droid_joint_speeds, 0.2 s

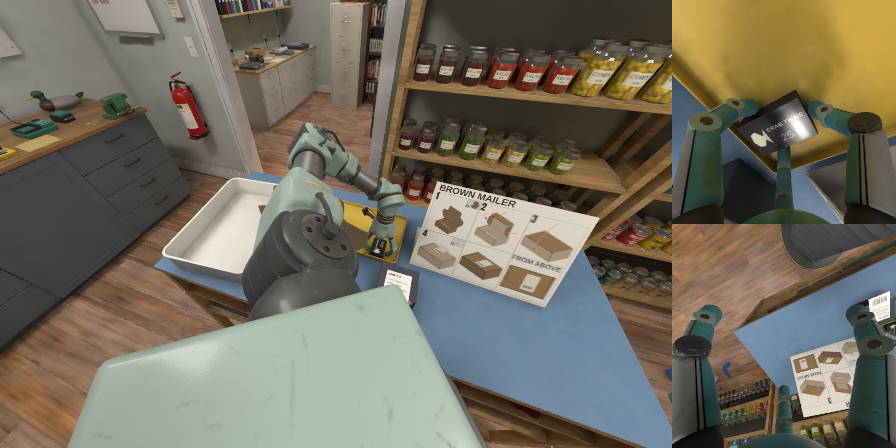R joints 109 18 -84 96 -114 124 128, 452 -32 424, 0 0 -100, 0 100 0, 142, tips 0 -82 147, 71 41 147, -71 41 147. L joints 54 79 -93 93 -117 61 55, 340 534 20, 0 0 -100, 60 80 0, 66, tips 0 39 147, 36 -21 147, -37 -21 147. Torso joints 484. Base. Head 75 47. Camera 47 80 699, 18 66 -73, 96 -27 0

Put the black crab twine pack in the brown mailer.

[0.00, 0.00, 0.00, -0.01, 0.00, 0.00, 0.00, 0.00, 0.000, 0.000, 0.000, 0.000, 0.000, 0.000, 0.000, 0.000, 0.000, 0.00, 0.00, 0.00, -0.01, 0.00, 0.00, -0.01, 0.59, 0.000, 0.000, 0.000, -0.018, 0.012, -0.001, 0.025, 0.013, -0.003, 0.000, 0.000, 0.000, 0.00, 0.00, 0.00]
